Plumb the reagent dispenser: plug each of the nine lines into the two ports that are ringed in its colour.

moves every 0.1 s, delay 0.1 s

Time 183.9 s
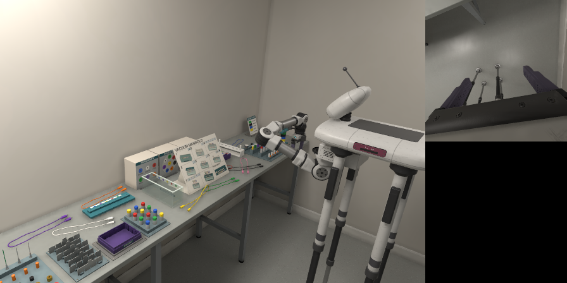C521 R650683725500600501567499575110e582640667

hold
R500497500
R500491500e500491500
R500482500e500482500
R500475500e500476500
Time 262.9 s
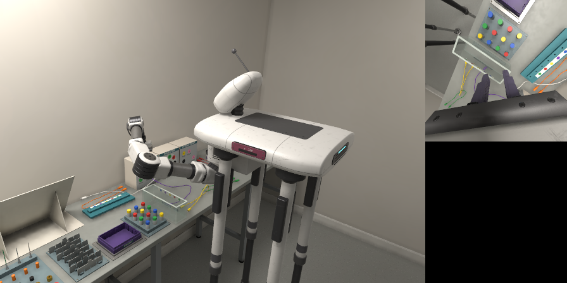C521 R425672611513599490401513498029e437629533

R541550525491537508500e488489542
R541550525492536509500e488493549
R540548524494535509500e487505551
R537544522496533509500
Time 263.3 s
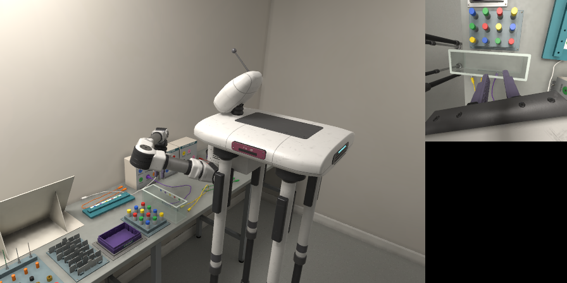C521 R442693622492596474412506548029e431628552

R528534517498525507500
R519522512499516505500
R509511506500508502500
hold
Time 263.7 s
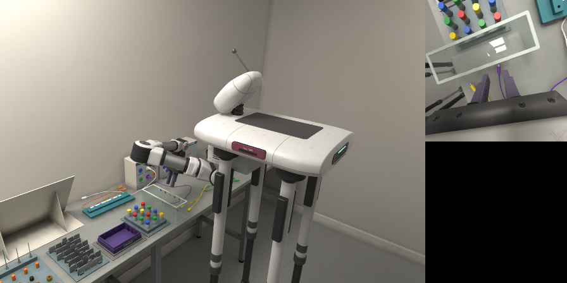C521 R452706629475594475432501573029e429630566

R500500500
hold
R500501500500500500493
R499509499498499503500
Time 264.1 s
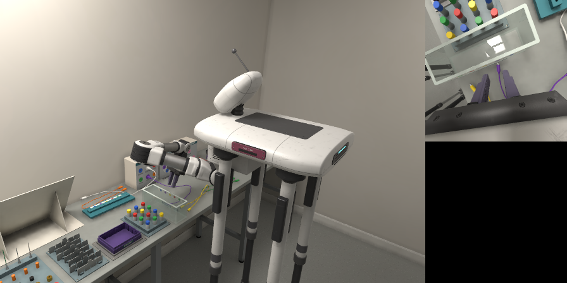C521 R452706629475594476432501574029e429630565

R498520498495499506500
R497532498491498510500
R496541498489497513500
R497544497489497514500
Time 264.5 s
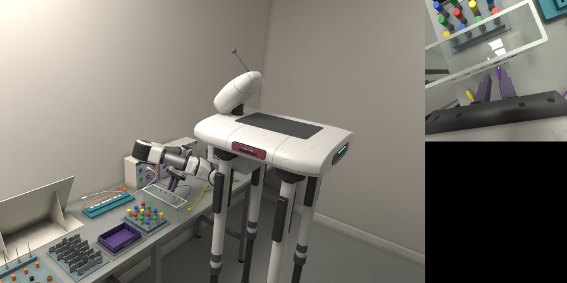C521 R451718629465586464430501571022e428634579

R497541497490498513500e506518548
R498533497493499509500e509508540
R499524499497499504500e506505523
R500515500
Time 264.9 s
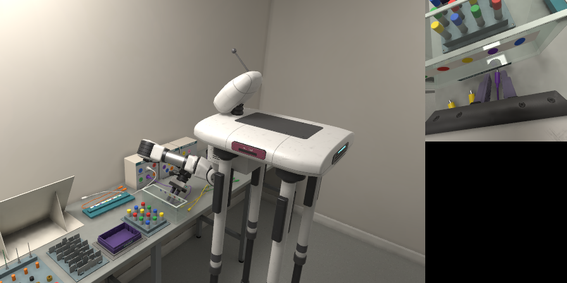C521 R450733628455577454428500569022e430639595

R500510500500500500500
hold
hold
R500501500
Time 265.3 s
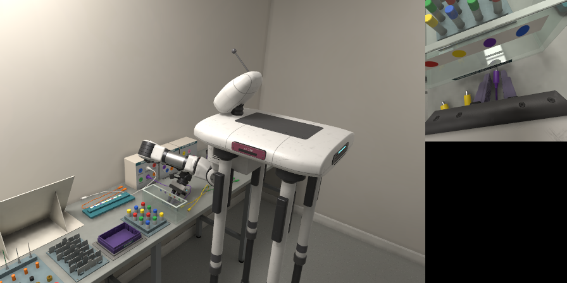C521 R450735628455577454428500569022e430641596

R500501500500500500478
hold
hold
hold
hold
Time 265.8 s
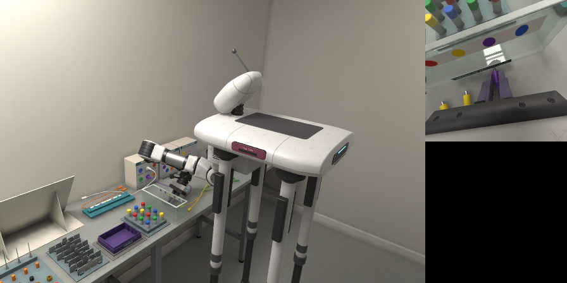C521 R450735628455576454428499569012e430641596

hold
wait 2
R500494499
R500485500500501499500
R499473506500504500500
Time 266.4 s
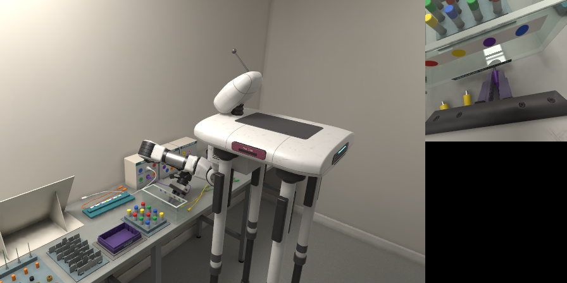C521 R450734628455577454428500570012e430639595

R499465515500509500500
R499460530500519500500
R498462544500528500500
R497470556500535500500
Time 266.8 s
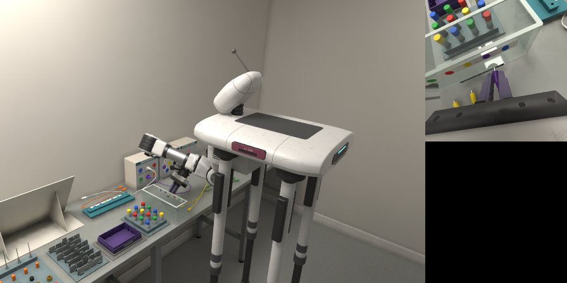C521 R449719636447577464443500582012e433628597

R496479563500538500500
R496489569500539500500e503504511
R497497571501540500500e498514507
R496501572501540500500e499511506
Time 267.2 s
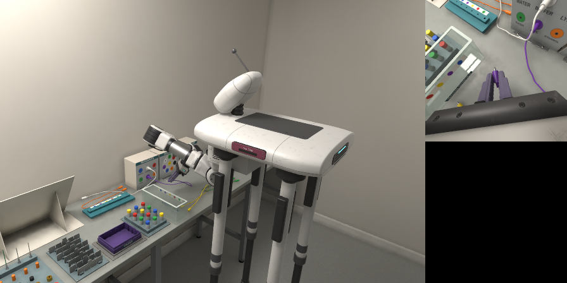C521 R446711663436577495493501600012e435627602

R496501571501539500500
R495502568500537499500
R493505562501533499500
R489508549501523500500
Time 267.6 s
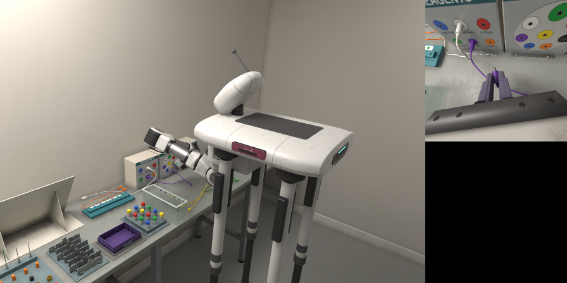C521 R443711691443577528545501589012e436629604

R486510535501514500500
R486510521
R489508511500502499500
R494505504
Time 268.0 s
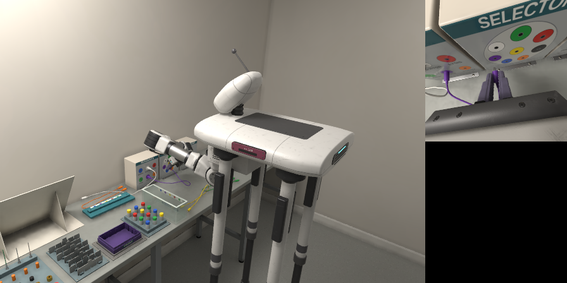C521 R436715704449576539560500580012e435633606

R498502501
hold
hold
R500501501
R500501503
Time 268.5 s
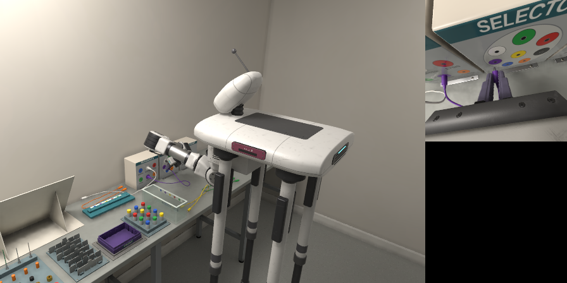C521 R436715705449577539560500580012e435633607

R499501505
R498501505
R496501504
R496500503
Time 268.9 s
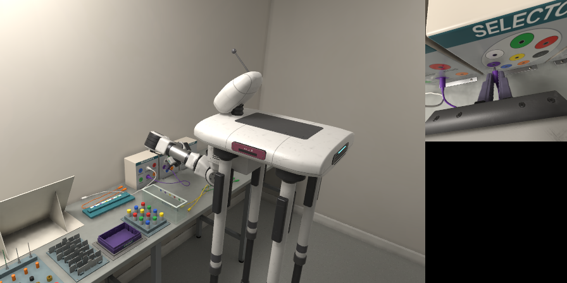C521 R435716707449577539560500580012e436634608

R496500503
R496500503
R496500503
R495500504
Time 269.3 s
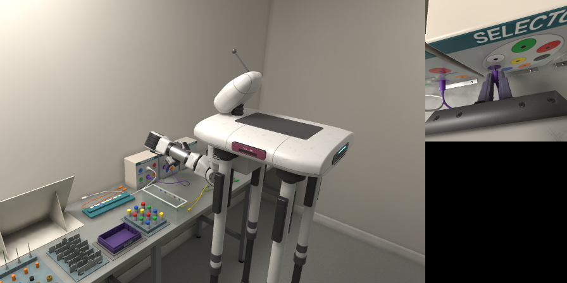C521 R434716707449577539560500580012e436634608

R494500505
R493500506
R492500506
R491500507
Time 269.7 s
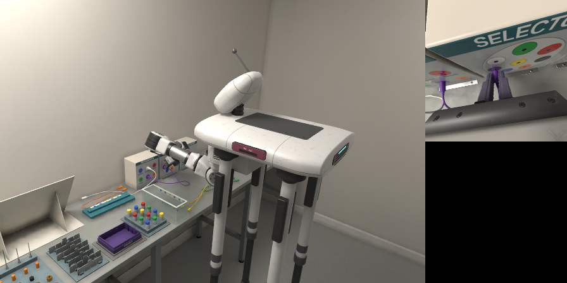C521 R433715708450578538560500580012e436634608

R490500508
hold
hold
hold
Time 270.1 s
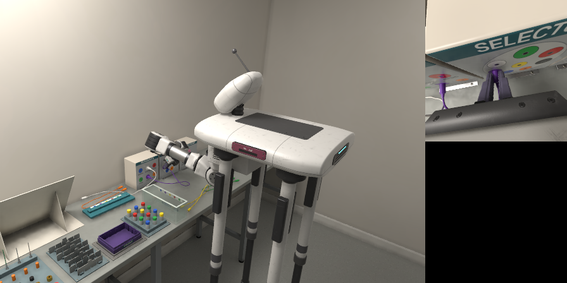C521 R432716709450578538560500580012e436634609

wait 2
R497500502
R500499500502500502514
R500499499
hold
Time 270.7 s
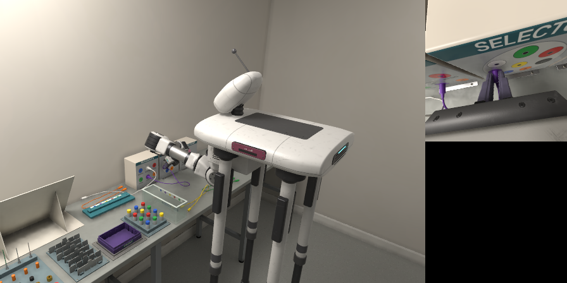C521 R432716709449577539560500580012e436634608

hold
hold
hold
R504496497500500500492
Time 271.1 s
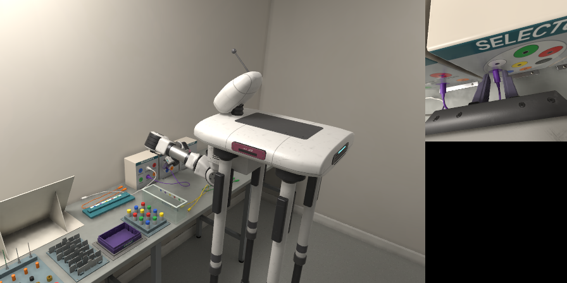C521 R432715708449576539560500580026e436634608

R507491494
R509483489
R509475485499499499500
R500465482498496498500e495486480
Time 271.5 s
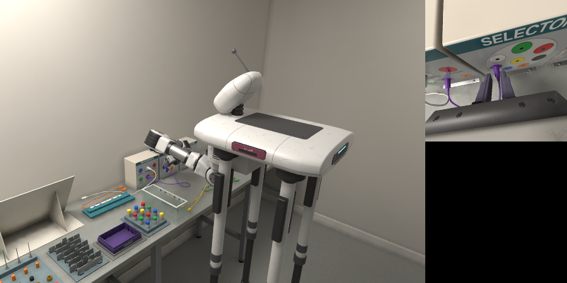C521 R436707703449577538560500580018e436629605

R488459481497494496500e491491474
R474454479496492495500e488498469
R465451478496491494500e490496469
R459456476496490494500e493494470
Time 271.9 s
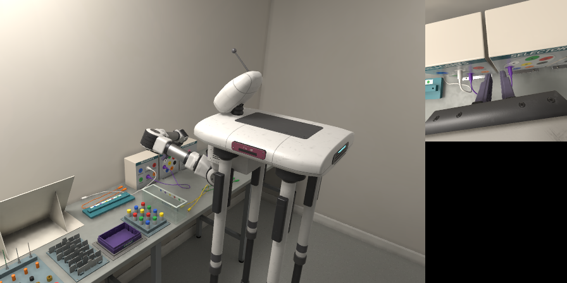C521 R428690695451582530552500586018e432626593

R455464475496490494500e492502473
R450479471496490494500e490511473
R444491468496490494500
R441498466497490494500
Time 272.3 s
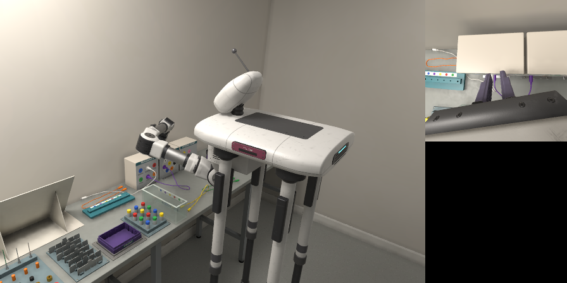C521 R408680682455587519539500592018e430628581

R441499466497490494500
R441500465497491494500
R442501465497491493500
R443503466498490493500
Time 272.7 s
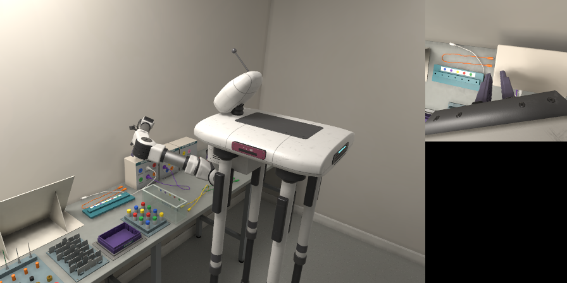C521 R384680666462592511526500596018e428630573

R446506469498490494500
R456518475498490494500
R469532482498490493500
R484549490498490493500
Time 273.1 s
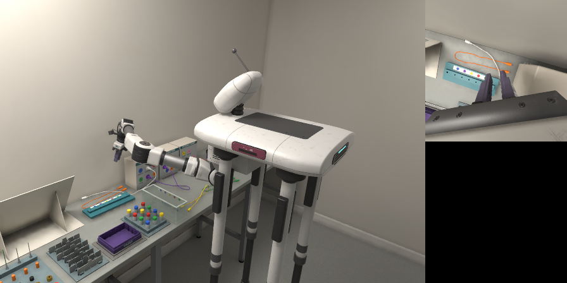C521 R366687655471596504512500599018e427636574

R494561496499491494500
R500564500499491494500
R501559500500492494500
R501546501500494496500
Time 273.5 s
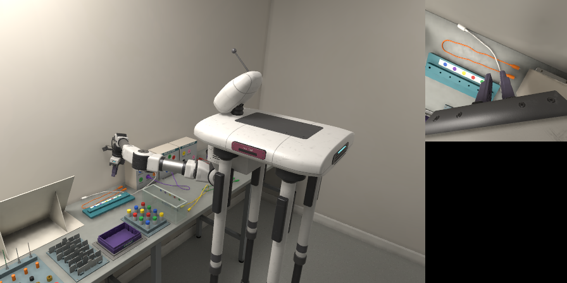C521 R365714654481598500498500600018e426649579

R501531500500496498500
R501514500500498499500
R500504500
R500500500
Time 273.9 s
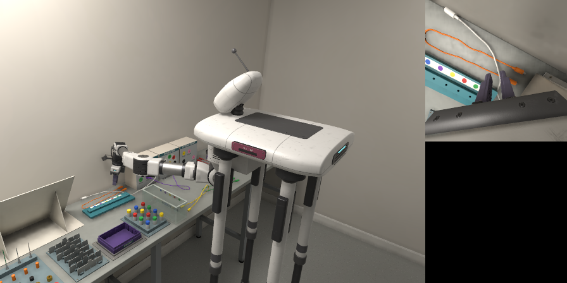C521 R365720654483598500495500600018e426654580

hold
R500502500500500500496
R499511500
R499522501
R499530502
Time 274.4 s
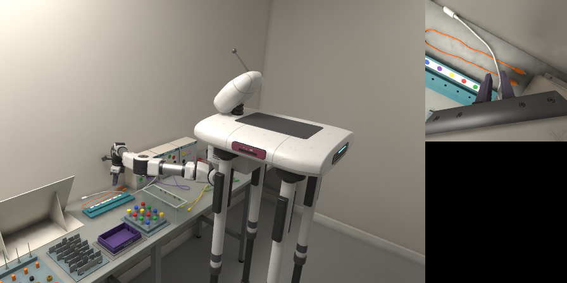C521 R365723653483598499495500600018e426656581

R499531502
R499523500
R500514500
R500506500
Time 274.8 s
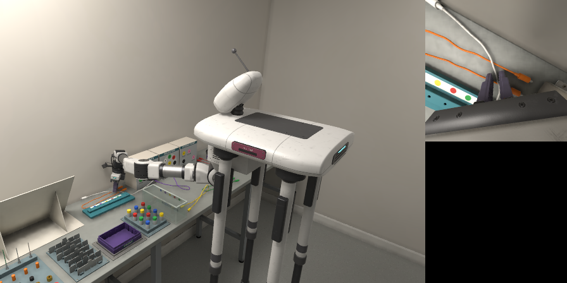C521 R364734654483598499495500600014e426661583

hold
R500501500
R500501500500500500496
hold
hold
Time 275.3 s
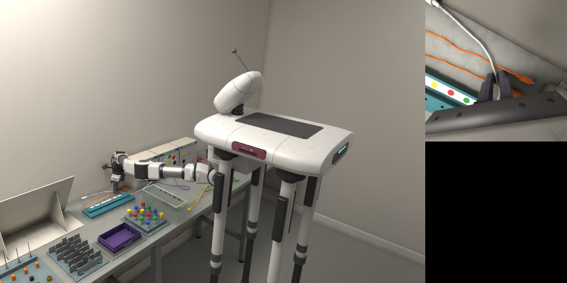C521 R364734654482598499495500600014e426661583

hold
R500501500500500500497
hold
R500501500500500500497
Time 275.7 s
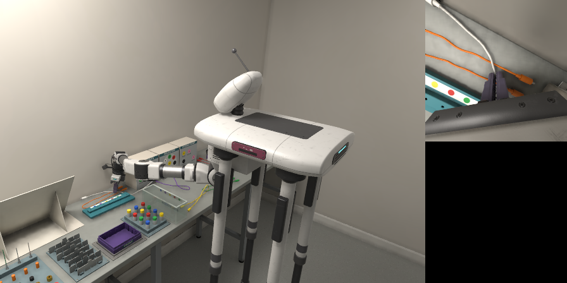C521 R364734654482598499495500600004e426661583

hold
hold
R500501501
hold
R500501501500500500506
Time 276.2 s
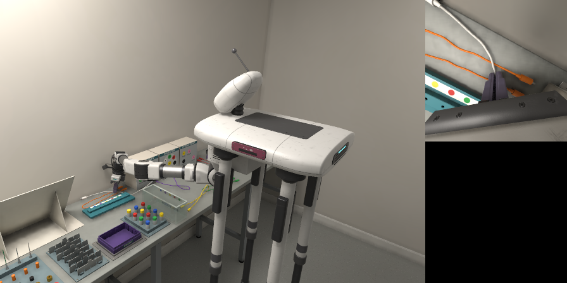C521 R364734654482598499495500600003e426661583

hold
hold
hold
hold
hold
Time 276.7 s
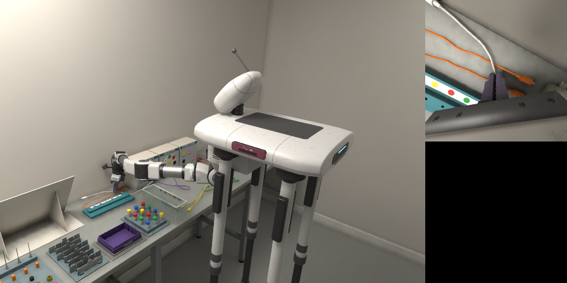C521 R364734654482598499495500600003e426661583

hold
R499496499500499500500
R498491497500498500500
R496483495500497500500
R494475493500496500500
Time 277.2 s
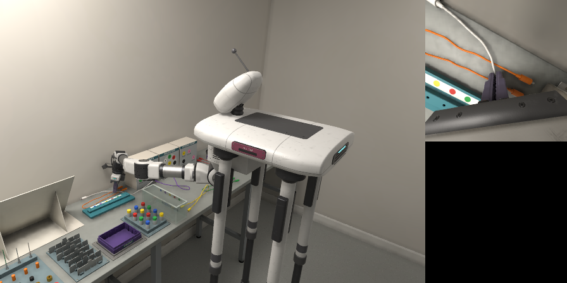C521 R364732653482598498494500600003e426659582

R491467492500494500500
R490461490500493500500
R490457489500492499500
R491455488500490500500e500483495
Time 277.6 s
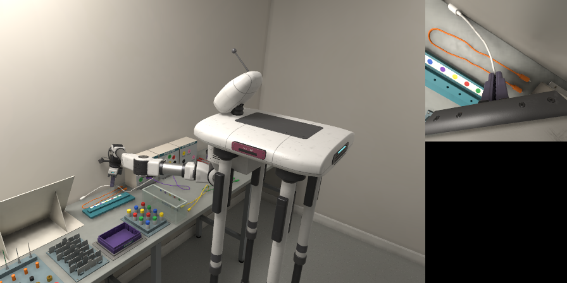C521 R361718649483598497485500599003e426651580

R493454490500488500500e501480499
R495454491500486500500e502478501
R497453493500484500500
R501454494500482500500
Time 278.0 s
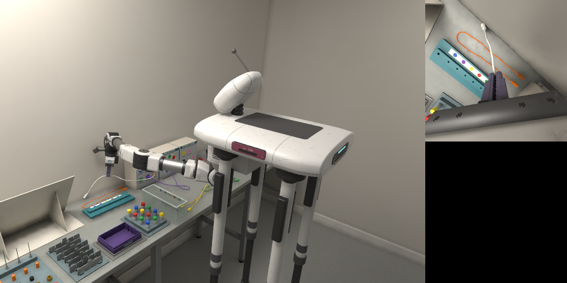C521 R358699645484599495468500595003e426643580

R508457497499478500500
R516461500499475500500
R526465505500471500500
R533469507501468500500
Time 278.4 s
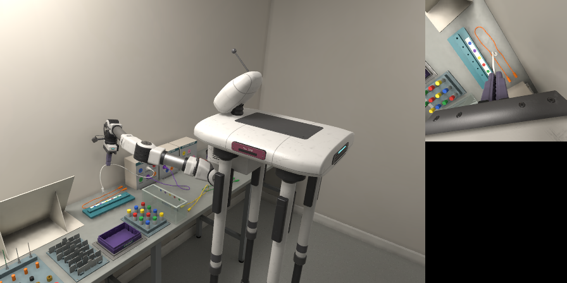C521 R365680645487599489435500576003e428634582

R541473511501465500500
R547476513500463499500
R551478514501462499500
R551480513501462500500
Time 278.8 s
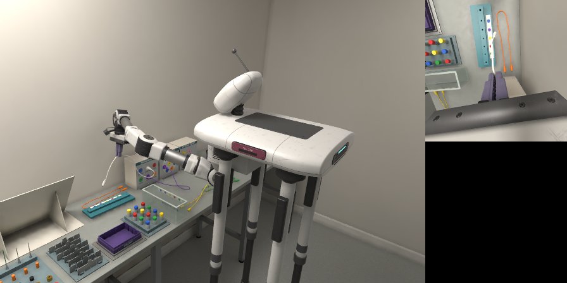C521 R380671650494599486408500540003e430627583

R551484509501462500500
R552488506502462499500
R552493502502462500500
R552497499502463500500
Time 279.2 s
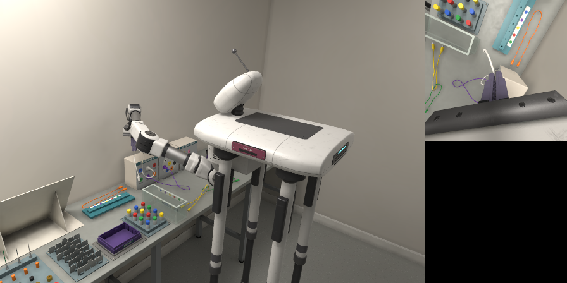C521 R401665655501599487401500487003e431622579

R552501496502465500500
R551504493503466500500
R548506492502468501500
R546509492501471501500e501496482
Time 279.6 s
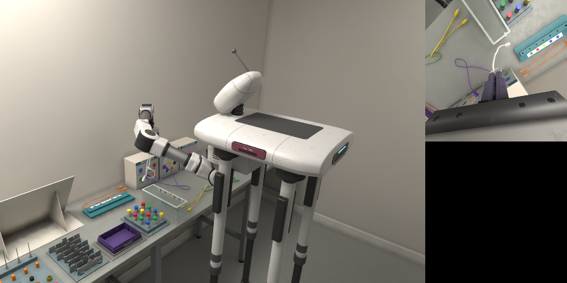C521 R423665654505600492419500442003e433618570

R543512492501475500500e497506486
R539514492501478500500e496508487
R535516492501481500500e494515491
R532517492500483500500e494516493
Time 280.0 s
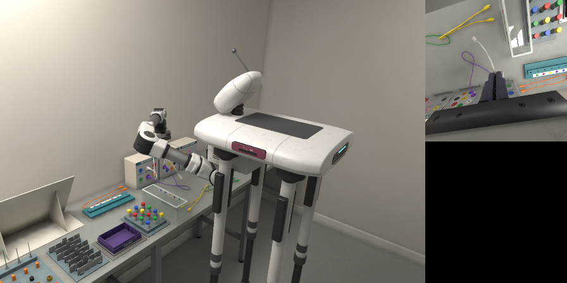C521 R440670652507600495443499418003e432621565

R527520493500486499500e497510495
R522521495500488499500e499503496
R516522496500491500500
R511523497500493500500
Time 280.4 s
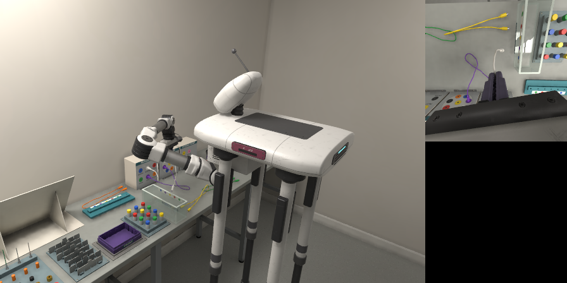C521 R451679649508600496460500408003e431624563

R504527499500495500500
R497529501500496500500
R491531502500496500500
R486533503500496500500
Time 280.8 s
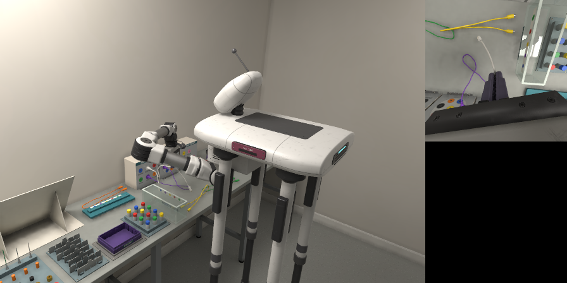C521 R451690649508600497467500406003e429628563

R481535504500496500500
R478536505500496500500
R476536505501496500500
R477535505501496500500
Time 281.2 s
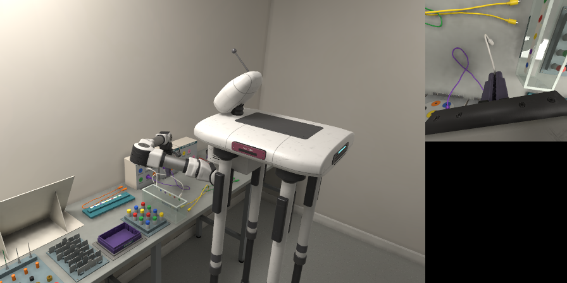C521 R443704651509600497473500404003e427636564

R480530504500496501500
R484524504500497501500
R489517503500498501500
R493511501500499500526
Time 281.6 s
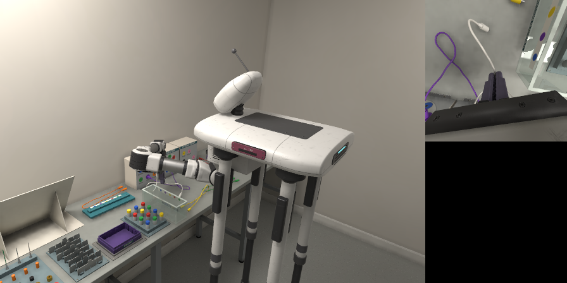C521 R435717652509600498478500402003e426641566

R496505500500499500500
hold
hold
hold
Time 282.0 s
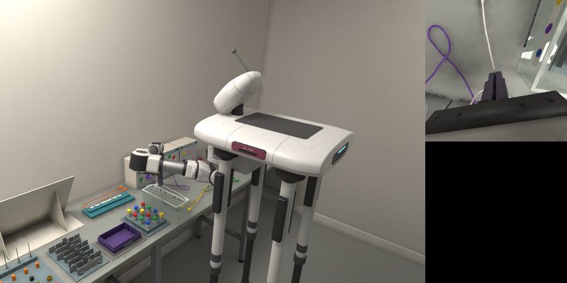C521 R434718652509600498479500402013e426642566

hold
R500499501
R500492501
R501483500
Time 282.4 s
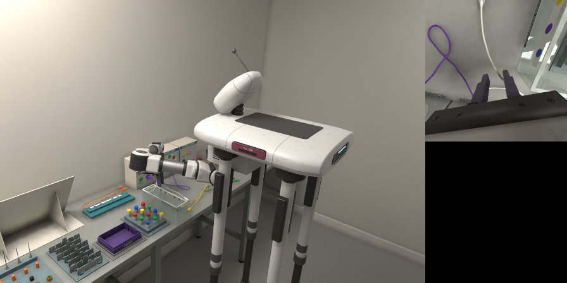C521 R434718652509600498479500402029e426641566

R506475498500500498500
R514474496499500496500e501494495
R529482493498500493500
R541494490497500490500
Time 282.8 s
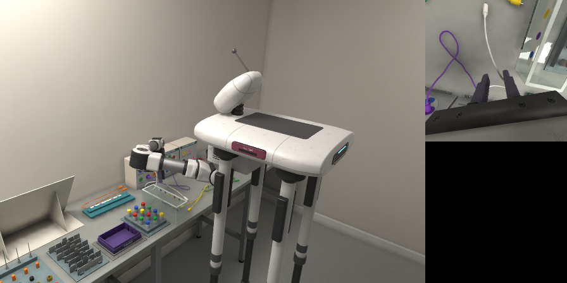C521 R438708651512599498479500402029e427639564

R540500490497500490500
R530501493497500492500
R516501496498500495500
hold
